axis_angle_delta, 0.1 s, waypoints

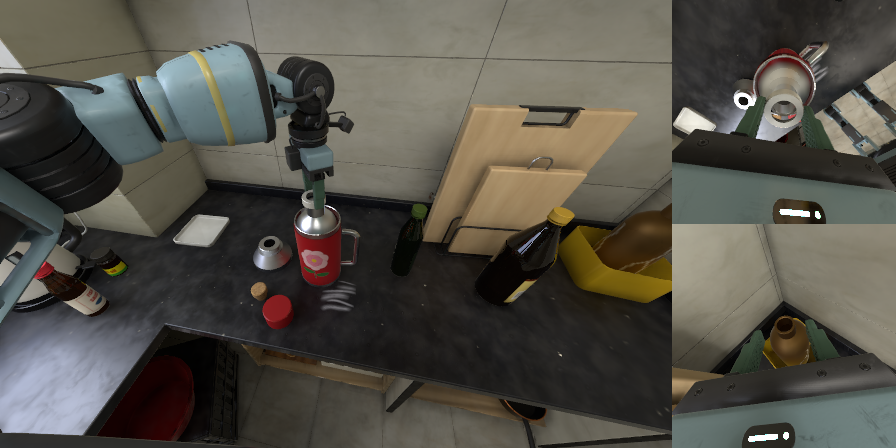R 581 -725 315, 56 -62 -55, -73 -68 1, 58. L 588 70 281, 0 0 -100, -89 -46 0, 50. Base. Head 3 43. Camera 191 4 570, 73 3 -68, 5 -100 0

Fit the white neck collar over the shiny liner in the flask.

right position: 0.0 0.0 0.0; rotation: -0.31 -0.16 0.94 0.3
left position: 0.0 -0.1 -1.5; rotation: -0.74 -0.68 -0.03 0.1; gripper: 4.0
base: 0.0 0.0 0.0
head: -0.1 0.0
